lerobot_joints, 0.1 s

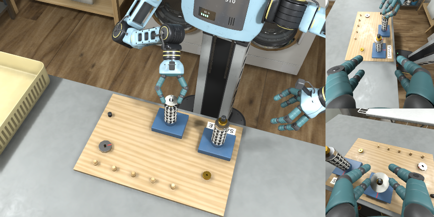R joints 32 26 -47 135 19 -91 128, 456 -24 183, 67 32 -67, 44 -90 0, 37, tips 19 -27 131, 19 27 131, -19 28 131, -19 -28 131. L joints 113 89 -100 103 -50 84 -153, 425 319 279, 11 -65 -75, -99 -17 0, 71, tips 19 44 131, 19 -44 131, -19 -44 131, -19 44 131. Torso joints 731. Camera 1116 266 1111, -53 -26 -81, -44 90 0
{"right_j1.pos": 32.2, "right_j2.pos": 26.3, "right_j3.pos": -47.3, "right_j4.pos": 134.5, "right_j5.pos": 18.7, "right_j6.pos": -90.6, "right_j7.pos": 127.8, "right_grip.pos": 33, "right_thumb_x.pos": 18.6, "right_thumb_y.pos": -27.0, "right_thumb_z.pos": 131.3, "right_index_x.pos": 18.6, "right_index_y.pos": 26.5, "right_index_z.pos": 131.3, "right_middle_x.pos": -18.6, "right_middle_y.pos": 27.5, "right_middle_z.pos": 131.2, "right_ring_x.pos": -18.6, "right_ring_y.pos": -27.6, "right_ring_z.pos": 131.1, "left_j1.pos": 113.5, "left_j2.pos": 88.6, "left_j3.pos": -100.4, "left_j4.pos": 103.2, "left_j5.pos": -49.7, "left_j6.pos": 83.8, "left_j7.pos": -153.2, "left_grip.pos": 64, "left_thumb_x.pos": 18.6, "left_thumb_y.pos": 43.9, "left_thumb_z.pos": 131.2, "left_index_x.pos": 18.6, "left_index_y.pos": -43.8, "left_index_z.pos": 131.0, "left_middle_x.pos": -18.6, "left_middle_y.pos": -43.6, "left_middle_z.pos": 130.9, "left_ring_x.pos": -18.6, "left_ring_y.pos": 43.7, "left_ring_z.pos": 130.9, "t1.pos": 731.3}

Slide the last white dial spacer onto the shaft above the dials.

{"right_j1.pos": 32.1, "right_j2.pos": 26.4, "right_j3.pos": -47.2, "right_j4.pos": 134.4, "right_j5.pos": 18.7, "right_j6.pos": -90.3, "right_j7.pos": 127.7, "right_grip.pos": 34, "right_thumb_x.pos": 18.6, "right_thumb_y.pos": -26.7, "right_thumb_z.pos": 131.2, "right_index_x.pos": 18.6, "right_index_y.pos": 26.7, "right_index_z.pos": 131.2, "right_middle_x.pos": -18.6, "right_middle_y.pos": 18.7, "right_middle_z.pos": 129.3, "right_ring_x.pos": -18.6, "right_ring_y.pos": -17.6, "right_ring_z.pos": 129.1, "left_j1.pos": 113.5, "left_j2.pos": 88.6, "left_j3.pos": -100.4, "left_j4.pos": 103.2, "left_j5.pos": -49.7, "left_j6.pos": 83.8, "left_j7.pos": -153.2, "left_grip.pos": 64, "left_thumb_x.pos": 18.6, "left_thumb_y.pos": 43.9, "left_thumb_z.pos": 131.3, "left_index_x.pos": 18.6, "left_index_y.pos": -44.1, "left_index_z.pos": 130.2, "left_middle_x.pos": -18.6, "left_middle_y.pos": -43.0, "left_middle_z.pos": 131.7, "left_ring_x.pos": -18.6, "left_ring_y.pos": 43.2, "left_ring_z.pos": 131.8, "t1.pos": 731.3}
